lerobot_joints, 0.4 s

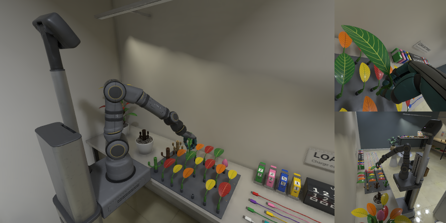R joints 32 -3 2 133 -39 19 53, 384 -210 218, 0 0 -100, 66 -75 0, 4, tips 13 29 104, 20 46 105, 5 46 105. Torso joints 581. Base. Camera -299 -597 715, 74 59 -34, 62 -78 -2
{"j1.pos": 31.5, "j2.pos": -2.7, "j3.pos": 2.0, "j4.pos": 132.6, "j5.pos": -38.9, "j6.pos": 18.7, "j7.pos": 53.1, "grip.pos": 6, "thumb_x.pos": 13.2, "thumb_y.pos": 29.4, "thumb_z.pos": 104.2, "index_x.pos": 20.0, "index_y.pos": 46.4, "index_z.pos": 105.0, "middle_x.pos": 5.2, "middle_y.pos": 46.5, "middle_z.pos": 105.3, "t1.pos": 581.4, "forward.pos": 0.0, "left.pos": 0.0, "turn_left.pos": 0.0}

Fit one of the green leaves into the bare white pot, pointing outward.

{"j1.pos": 14.0, "j2.pos": -6.3, "j3.pos": -7.5, "j4.pos": 129.8, "j5.pos": 9.1, "j6.pos": 20.0, "j7.pos": -14.3, "grip.pos": 0, "thumb_x.pos": 13.1, "thumb_y.pos": 35.4, "thumb_z.pos": 102.4, "index_x.pos": 19.8, "index_y.pos": 43.8, "index_z.pos": 104.1, "middle_x.pos": 5.1, "middle_y.pos": 43.5, "middle_z.pos": 104.2, "t1.pos": 581.4, "forward.pos": 0.0, "left.pos": 0.0, "turn_left.pos": 0.0}
